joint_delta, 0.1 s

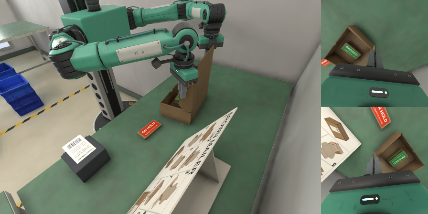R joints 98 27 -88 63 94 -98 -22, 742 -214 971, -1 0 -100, -85 53 1, 3. L joints 98 17 -88 65 96 -97 -1, 717 91 970, -1 0 -100, 75 66 -1, 3. Torso joints 519. Base. Camera 971 -648 1339, -46 59 -66, 82 56 -7

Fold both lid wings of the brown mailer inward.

R500504500521504501612502 L501499500511503501608502 B500500500
